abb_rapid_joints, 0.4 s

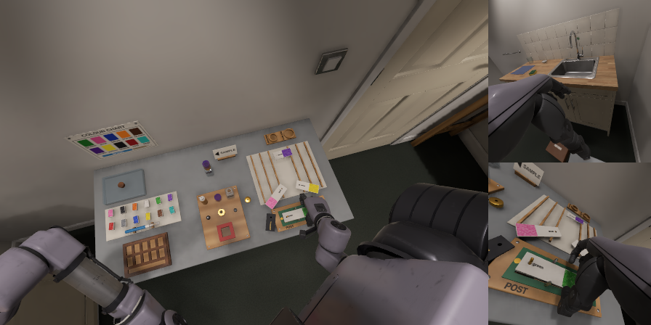R joints -54 -5 108 -47 -32 72, 122 -300 26, -1 2 -100, 75 -66 -2, 29, tips 15 17 108, 24 77 110, 5 43 73, -11 40 65, -27 38 58. L joints 20 -1 105 -47 -100 85, 509 394 335, 40 14 -91, 12 -99 -10, 96, tips 15 12 123, 26 -105 124, 5 -106 125, -16 -106 122, -40 -102 103. Torso joints 730. Base. Camera 199 -39 887, 26 -26 -93, -71 -71 0
T_ROB_R: MoveAbsJ [-53.9,-4.6,107.7,-46.7,-32.1,72.4], vmax, fine, tool0;
T_ROB_R: g_MoveTo 28.5;
T_ROB_R: Set_thumb [14.9,16.5,108.3];
T_ROB_R: Set_index [23.6,76.9,109.9];
T_ROB_R: Set_middle [5.0,43.3,73.2];
T_ROB_R: Set_ring [-11.3,40.1,65.3];
T_ROB_R: Set_little [-27.2,38.1,58.3];
T_ROB_L: MoveAbsJ [19.8,-0.8,104.7,-46.6,-100.1,85.5], vmax, fine, tool0;
T_ROB_L: g_MoveTo 96.0;
T_ROB_L: Set_thumb [15.0,12.0,123.1];
T_ROB_L: Set_index [25.9,-105.4,124.4];
T_ROB_L: Set_middle [5.0,-106.2,125.3];
T_ROB_L: Set_ring [-16.1,-106.4,121.7];
T_ROB_L: Set_little [-39.7,-102.0,103.2];
Set_torso [729.7];
Set_base [0.0,0.0,0.0];

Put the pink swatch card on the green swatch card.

T_ROB_R: MoveAbsJ [-51.3,-2.6,118.5,-34.8,-48.7,71.7], vmax, fine, tool0;
T_ROB_R: g_MoveTo 28.9;
T_ROB_R: Set_thumb [15.0,16.0,108.3];
T_ROB_R: Set_index [23.3,76.7,109.9];
T_ROB_R: Set_middle [5.0,43.2,73.5];
T_ROB_R: Set_ring [-11.6,40.3,65.0];
T_ROB_R: Set_little [-27.5,38.2,58.7];
Set_base [0.1,-0.1,0.0];
